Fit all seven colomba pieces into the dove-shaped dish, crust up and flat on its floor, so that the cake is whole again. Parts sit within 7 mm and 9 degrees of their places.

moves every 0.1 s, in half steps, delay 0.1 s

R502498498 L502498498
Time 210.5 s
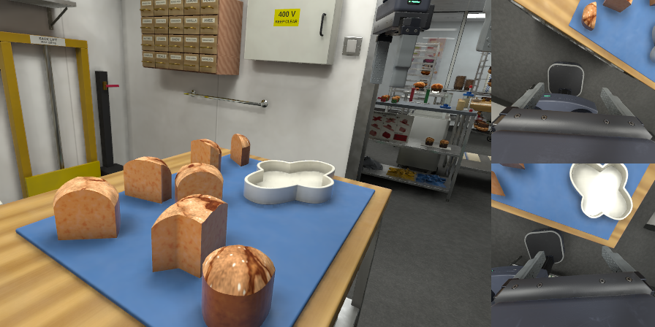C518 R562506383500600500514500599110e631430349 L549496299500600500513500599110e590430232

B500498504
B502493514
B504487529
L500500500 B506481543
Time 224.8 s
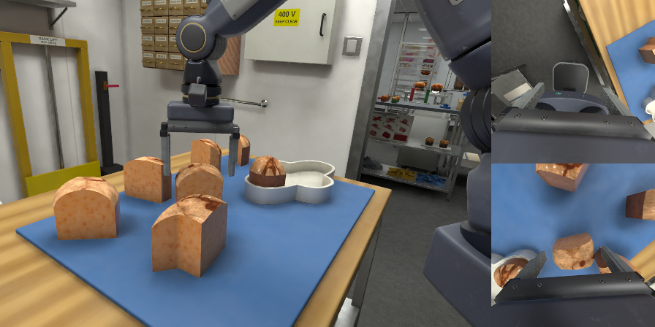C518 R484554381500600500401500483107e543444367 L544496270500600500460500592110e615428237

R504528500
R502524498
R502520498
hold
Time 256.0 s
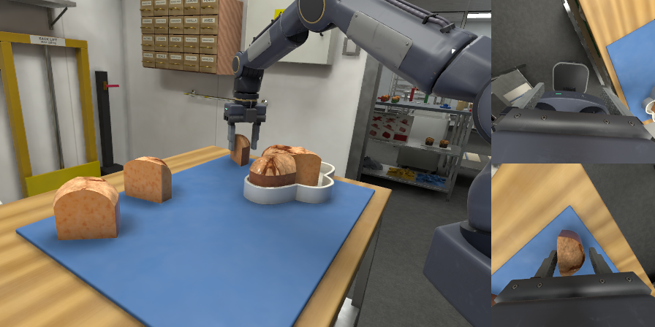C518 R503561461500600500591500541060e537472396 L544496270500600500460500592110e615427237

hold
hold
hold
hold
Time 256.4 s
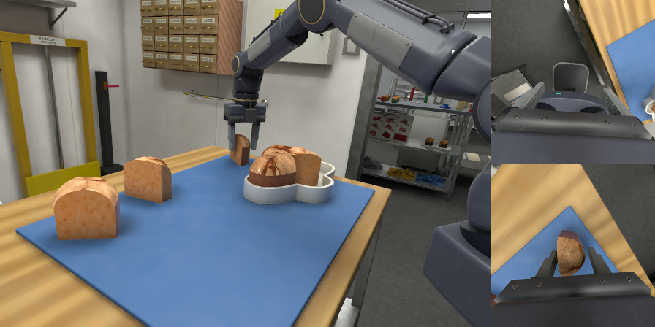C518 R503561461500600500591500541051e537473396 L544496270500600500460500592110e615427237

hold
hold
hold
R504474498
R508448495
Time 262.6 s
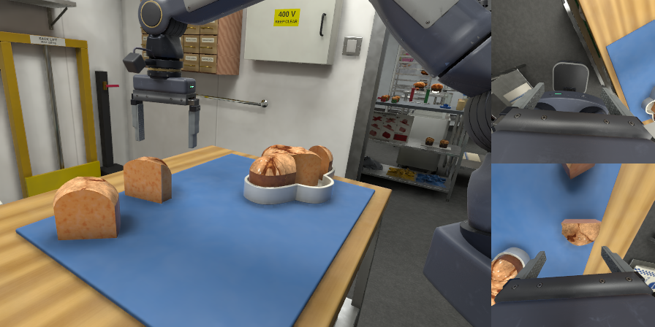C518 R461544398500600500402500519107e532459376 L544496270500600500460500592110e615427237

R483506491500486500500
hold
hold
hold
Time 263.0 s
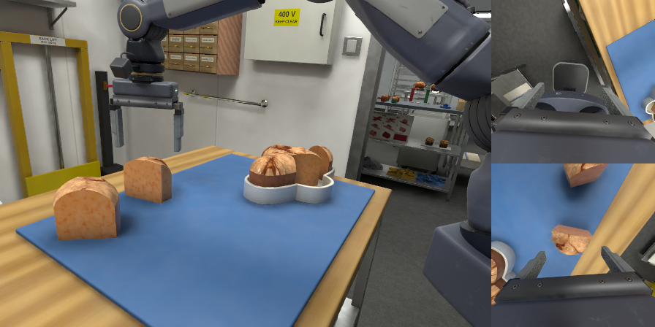C518 R456546396500600500400500505107e528464376 L544496270500600500460500592110e615427237

R504518500500500502500
R504540500
R504546500
R502538500
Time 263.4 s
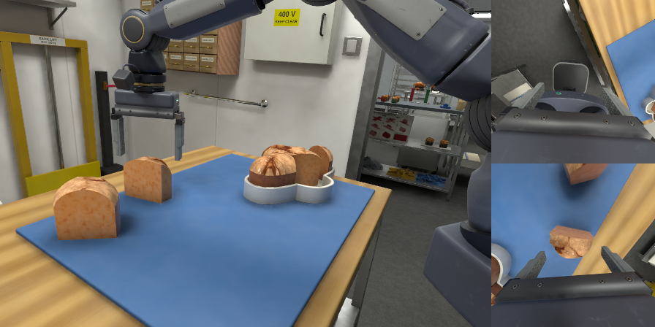C518 R456550396500600500400500505107e527465376 L544496270500600500460500592110e615427237

R502532498
R502526498
R502524500
R504522500
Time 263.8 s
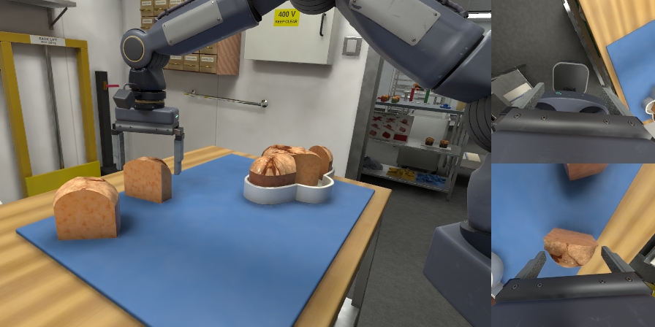C518 R456559396500600500400500505107e526468377 L544496270500600500460500592110e615427237

R504512500
hold
hold
R502496498502500500476
hold
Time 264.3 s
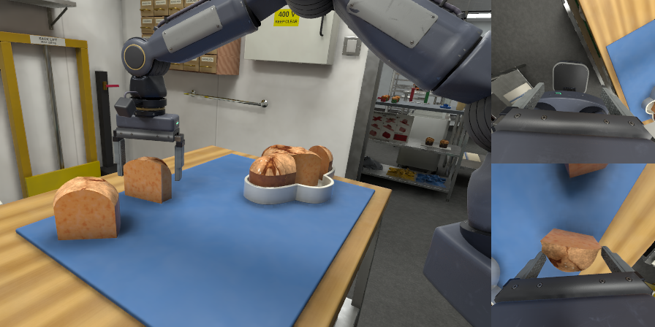C518 R456561396500600500400500505107e525469377 L544496270500600500460500592110e615427237

R502498500500500500500
hold
hold
hold
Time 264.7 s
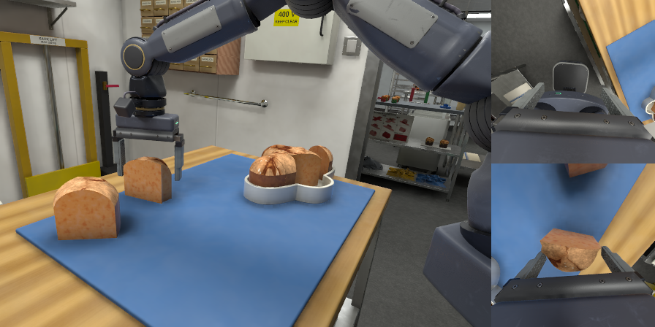C518 R456561396500600500400500505107e525469377 L544496270500600500460500592110e615427237

hold
hold
hold
hold
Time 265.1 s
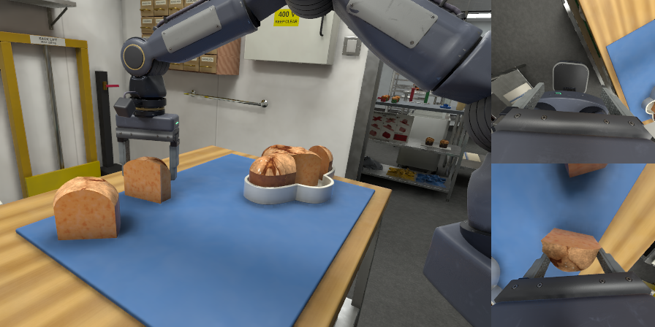C518 R456561396500600500400500505086e525469377 L544496270500600500460500592110e615427237

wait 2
R506472498500502500500
R512446499500508500500
R536426502500526502500
R567424506500546500500
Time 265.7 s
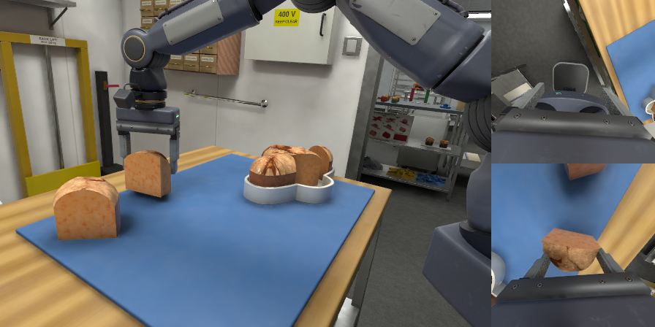C518 R457556396500600500400500507086e527466377 L544496270500600500460500592110e615427237

R589432506500562500500
R599446507500572500500
R603458509500578500500
R605466509500578500500
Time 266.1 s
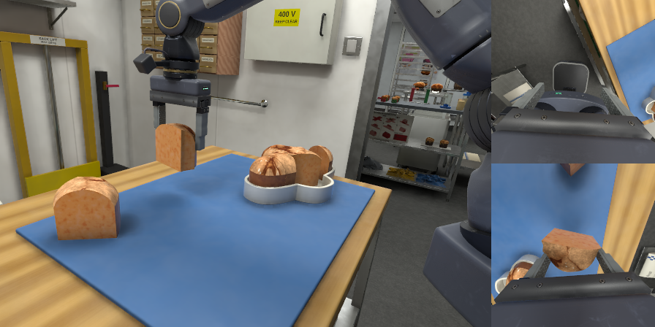C518 R474542398499600500413499549086e541449375 L544496270500600500460500592110e615427237

R609470509498580500500
R609474509498580500500
R607476507500580498500
R607476507500580498500
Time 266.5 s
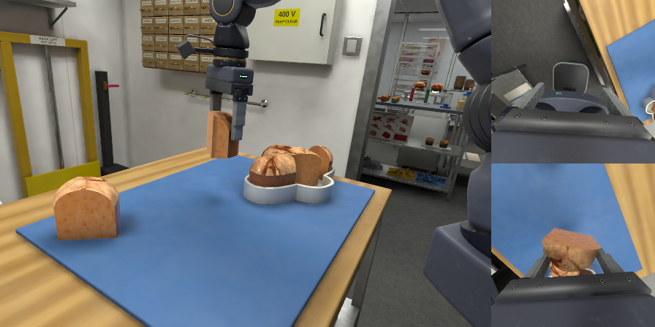C518 R496536400499600500455499589086e559437372 L544496270500600500460500592110e615427237

R605478509498578500500
R605480509498578500500
R607482509500578498500
R607486509500578498500
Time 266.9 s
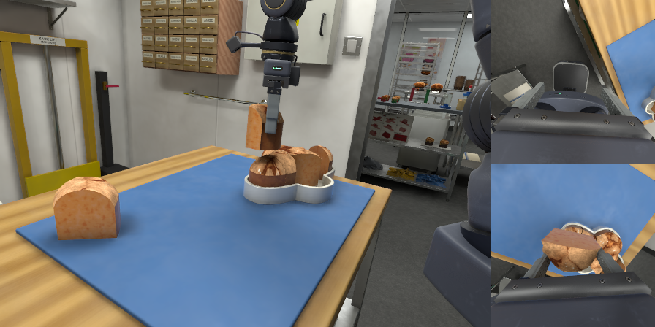C518 R516532402499600500506500600086e577430370 L544496270500600500460500592110e614427237

R605494509500576500500
R597502508500572500500
R568516503498552498500
R538524501500528498500
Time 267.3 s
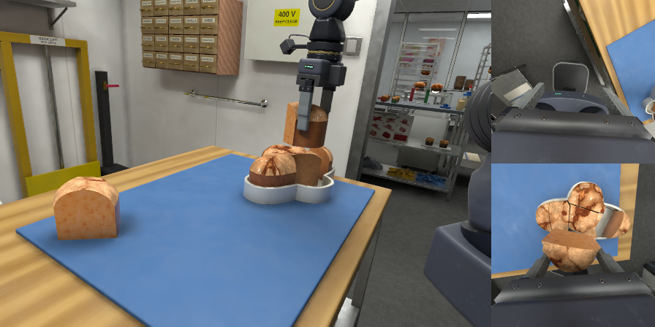C518 R541531405499600501565500576086e593428365 L544496270500600500460500592110e614428237

R518516501500512500500
R506504500
R502498500500500500500
hold
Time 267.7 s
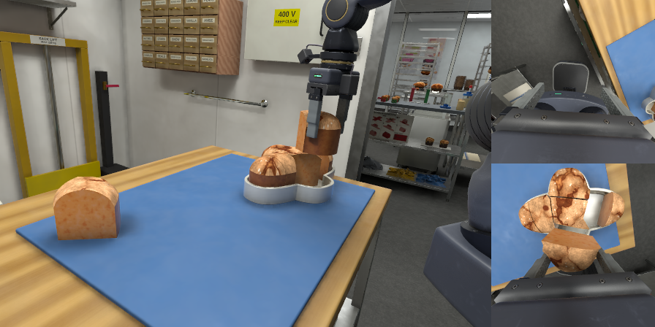C518 R546535405499600500575500567086e594428365 L544496270500600500460500592110e614427237

hold
hold
hold
R502506500
R502516502
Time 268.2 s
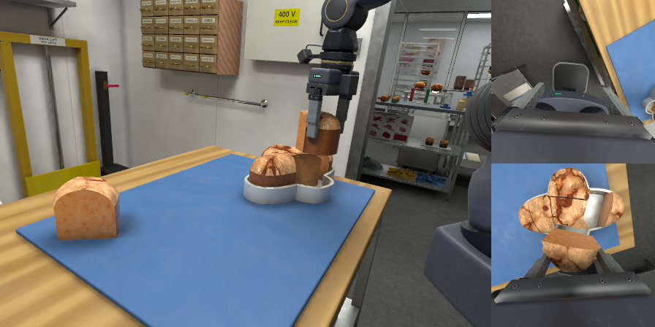C518 R546534405500600500575500567086e593428365 L544496270500600500460500592110e615427237

R502524500
R502528500
R500534500
R498540502
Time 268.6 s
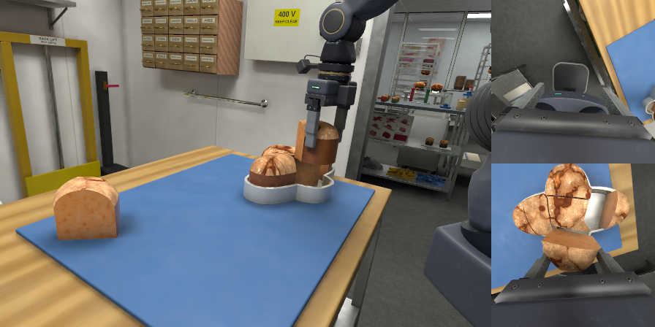C518 R546541405500600500574500567086e589428366 L544496270500600500460500592110e615427237

R498544502
R498544502500498500500
R500540500
R502538498
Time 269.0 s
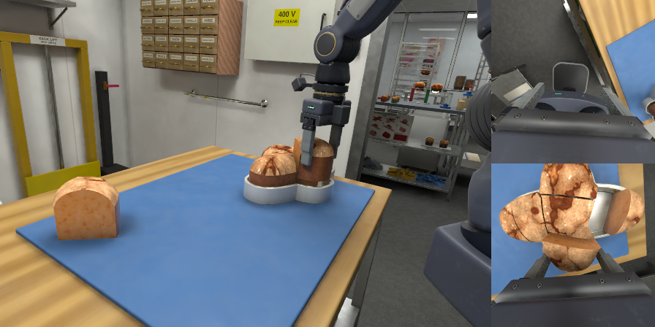C518 R545550406500600500574500567086e579430369 L544496270500600500460500592110e615427237

R504534498502500500500
R504526498
R502518498
R502516500500500500518
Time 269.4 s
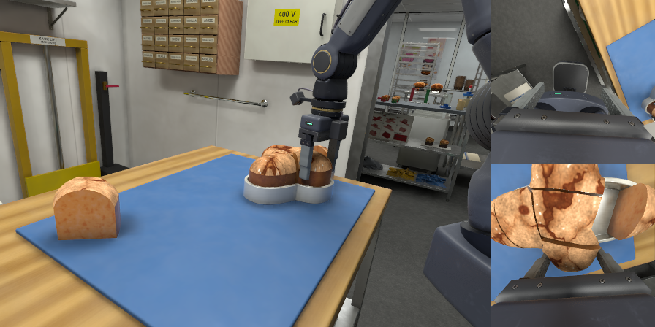C518 R545558406500600501574499567086e571433372 L544496270500600500460500592110e615427237

hold
hold
hold
hold
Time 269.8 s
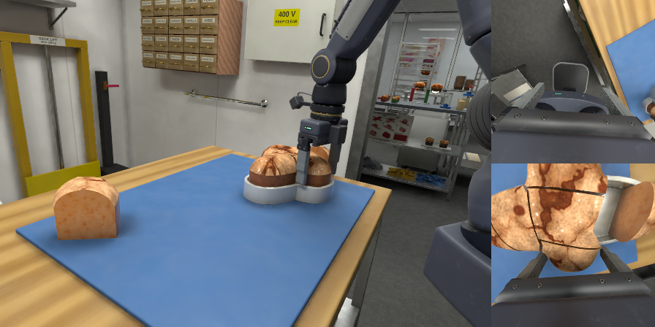C518 R545559406500600500574499567104e569434373 L544496270500600500460500592110e615427237

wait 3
R502476498
R498450496500500500506
R481430487500502502500
R460428477500504500500
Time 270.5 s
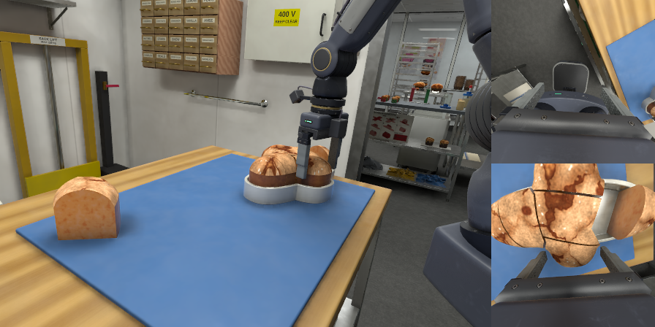C518 R545554406500600500574499567104e574431371 L544496270500600500460500592110e614427237

R436444466500506500500
R415464458500508500500
R409482454498508500500
R407490452498508500500
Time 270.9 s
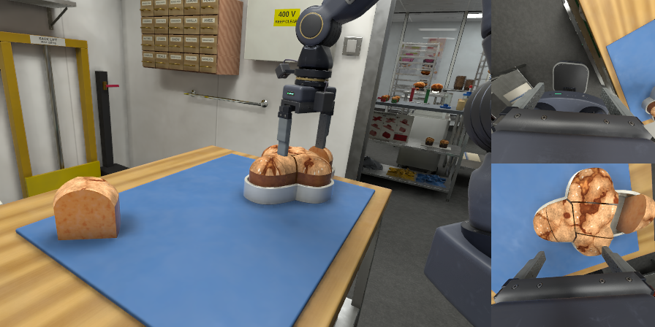C518 R531542399500600501577499564110e580430369 L544496270500600500460500592110e615428237

R409494452500508502500
R407498452500508502500
R405500452500508502500
R407500452500508500500
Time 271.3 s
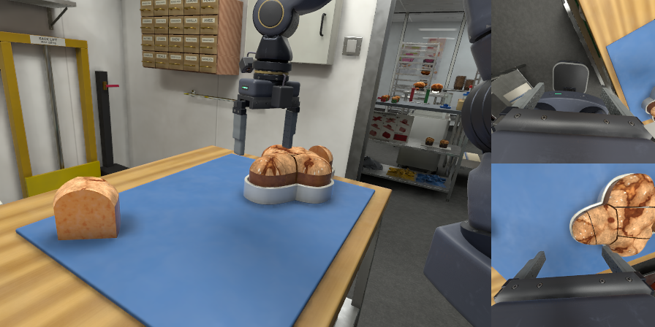C518 R511541389500600500581500559110e568432370 L544496270500600500460500592110e615427237

R409500452500508500500
R407500452500508502500
R405500452500510502500
R407500452500508502500
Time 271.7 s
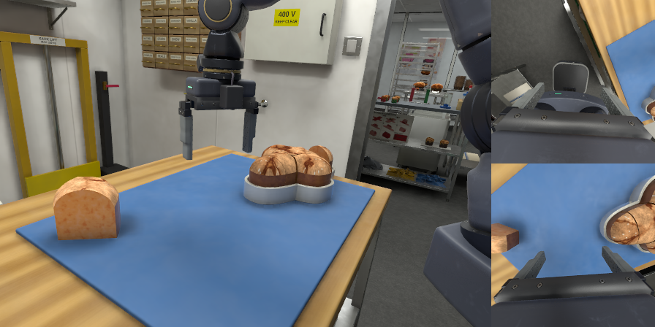C518 R492542379501600500584499555110e553438366 L544496270500600500460500592110e615427237

R409502452500508502500
R407502452500508502500
R407502452500508500500
R409502452500508500500
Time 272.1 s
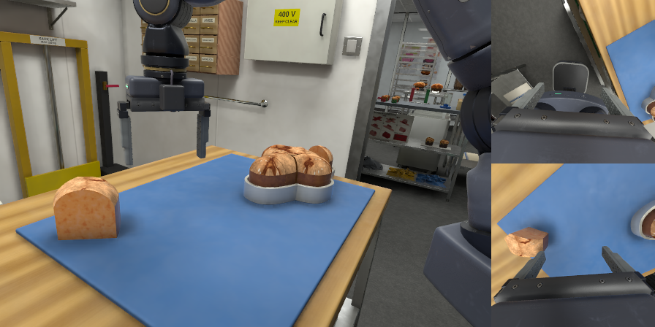C518 R472542369500600501587500549110e538446360 L544496270500600500460500592110e615427237

R411504456500508502500
R417508457500508502500
R440510468500506502500
R460512479
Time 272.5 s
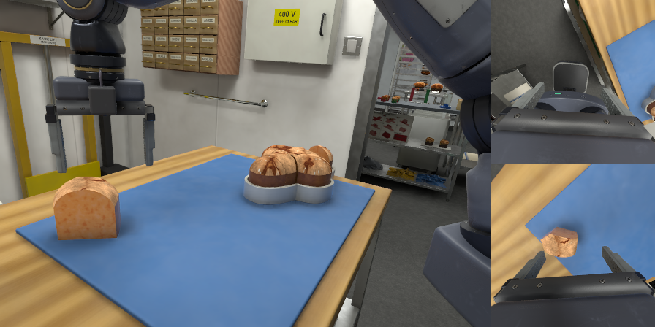C518 R450544358501600500590499543110e523459353 L544496270500600500460500592110e615427237

R483506491
R496500496
hold
hold
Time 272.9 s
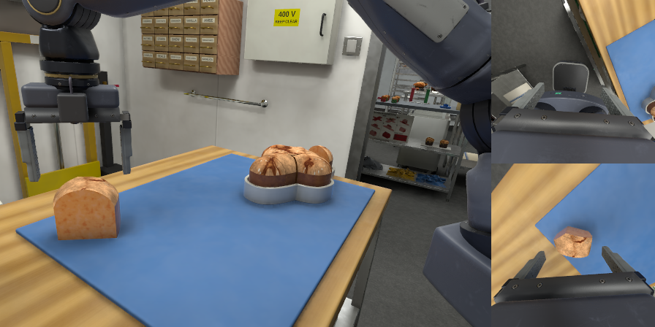C518 R444546355500600500591500541110e519465351 L544496270500600500460500592110e615427237

R504518500
R504538500
R504546500
R502540500
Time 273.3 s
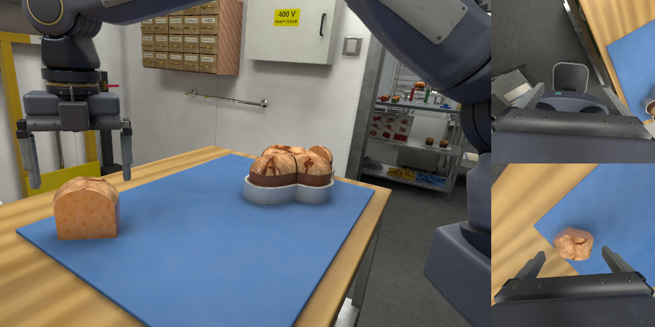C518 R444550355500600500591500542110e519466351 L544496270500600500460500592110e615427237

R502534500
R502528500
R504524500
R504520500
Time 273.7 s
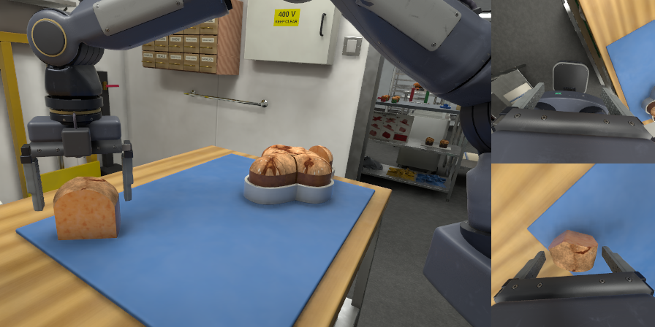C518 R444558355500600500591500542110e517470351 L544496270500600500460500592110e615427237

R502510498500502502500
hold
R504496500500500500500
R502498500500500500476
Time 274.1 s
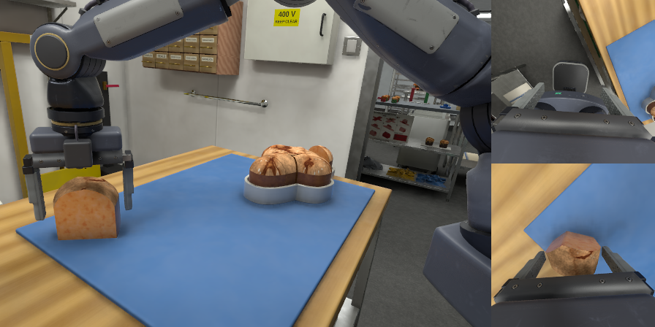C518 R444561355499600500591500541110e516471351 L544496270500600500460500592110e615427237

R502498500
hold
hold
hold
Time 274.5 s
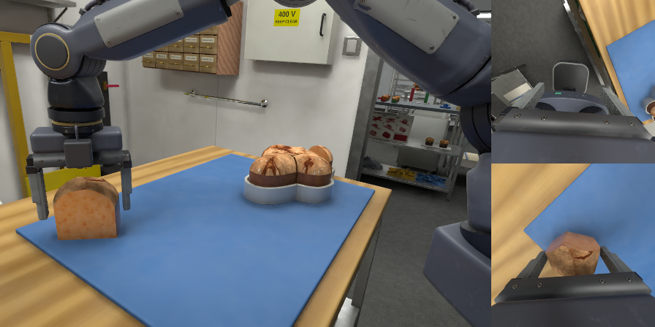C518 R444561355500600500591500541096e516471351 L544496270500600500460500592110e615427237

hold
hold
hold
R508476501500496500500
R517454509500492500500
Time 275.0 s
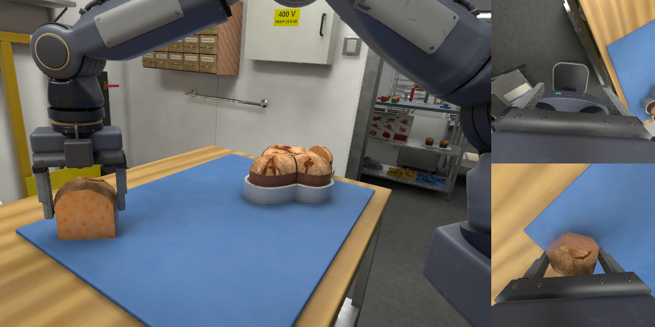C518 R444561355500600500591500541088e516471351 L544496270500600500460500592110e615427237

R542444527500480500500
R569448546500466500500
R582454555500460500500
R584462557500458500500
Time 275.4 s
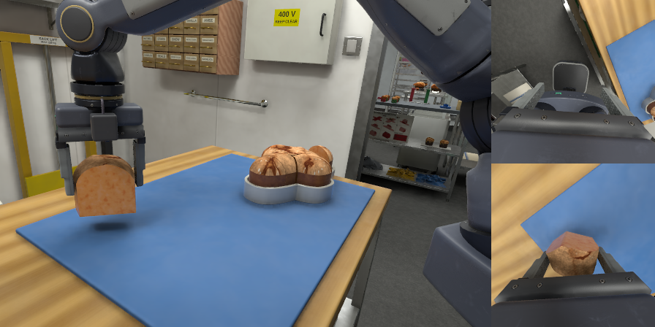C518 R452552361499600500584500554088e524459356 L544496270500600500460500592110e615427237

R588466558500456500500
R588470560500456500500
R588472558500456500500
R588472560500454498500
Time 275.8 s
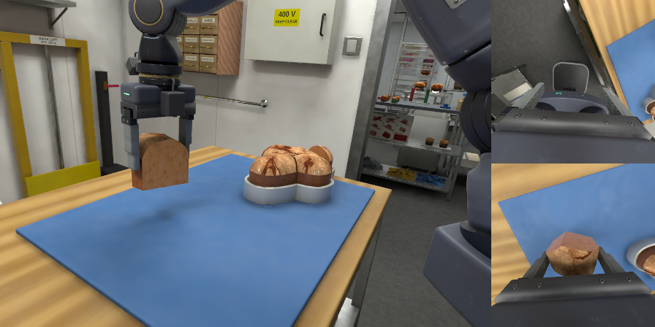C518 R470544374499600500562501578088e539447365 L544496270500600500460500592110e615427237

R590472560500454498500
R586474558500456500500
R586472558500456500500
R588472558500456500500
